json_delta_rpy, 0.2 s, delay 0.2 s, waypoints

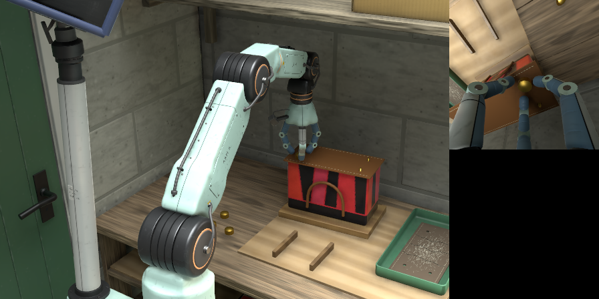R 608 70 209, -1 0 -100, 83 55 0, 37, tips 0 -27 147, 23 13 147, -23 13 147. Base. Camera -788 -693 990, 73 53 -44, 57 -82 -5

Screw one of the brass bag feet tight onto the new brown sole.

{"arm": {"position": {"x": 0.1, "y": 0.2, "z": -0.3}, "rotation": {"roll": 0.2, "pitch": -0.4, "yaw": 54.0}, "thumb": {"thumb_x": 0.0, "thumb_y": 0.0, "thumb_z": 0.1}, "index": {"index_x": -0.2, "index_y": 0.2, "index_z": -0.3}, "middle": {"middle_x": 0.2, "middle_y": -0.1, "middle_z": 0.1}}, "base": {"forward": -0.3, "left": 0.2, "turn_left": 0.0}}
